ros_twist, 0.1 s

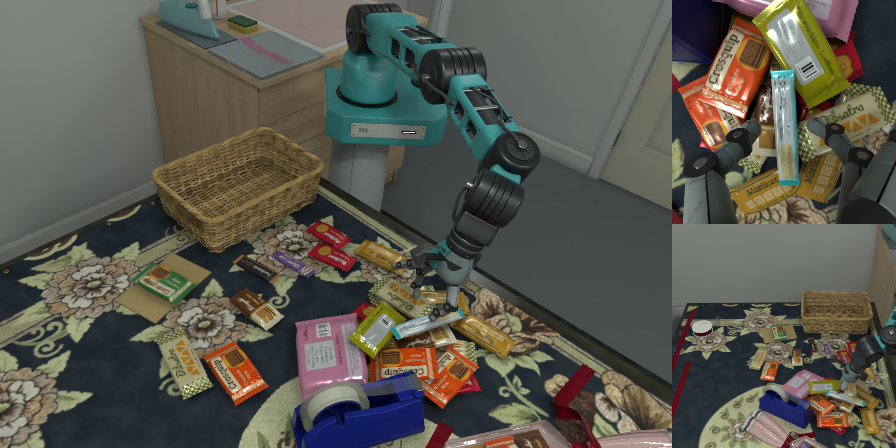R 699 57 111, 13 -32 -94, -91 -40 1, 38, tips 0 -27 122, 19 87 108, 0 26 123, -19 87 108. Camera 1338 -171 821, -76 7 -64, 3 100 7

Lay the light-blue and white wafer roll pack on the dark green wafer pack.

twist: {linear: {x: 0.009, y: 0.001, z: -0.012}, angular: {x: 0.00, y: 0.00, z: 0.00}}
gripper: {position: 0.038}
thumb: {thumb_x: 0.000, thumb_y: 0.000, thumb_z: 0.000}
index: {index_x: 0.000, index_y: 0.000, index_z: 0.000}
middle: {middle_x: 0.000, middle_y: 0.000, middle_z: 0.000}
ring: {ring_x: 0.000, ring_y: 0.000, ring_z: 0.000}
